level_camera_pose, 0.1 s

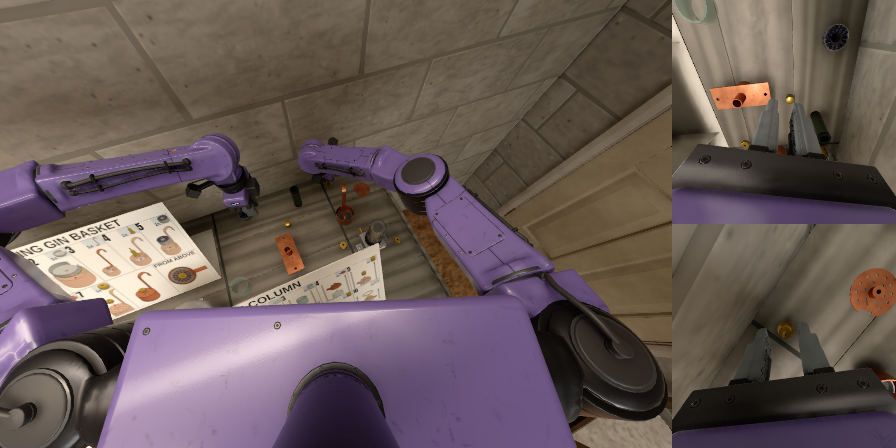R -35 694 508, 14 93 35, 93 0 -38, 35. L -235 553 300, 0 100 0, -14 0 99, 17. Base. Head -2 66. Camera 755, 0 91 41, 100 0 0
R491674377514593535593500462035 L441638325500600500486500599017 B500500500 E500500

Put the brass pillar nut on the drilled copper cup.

R491674377514593535593500463000
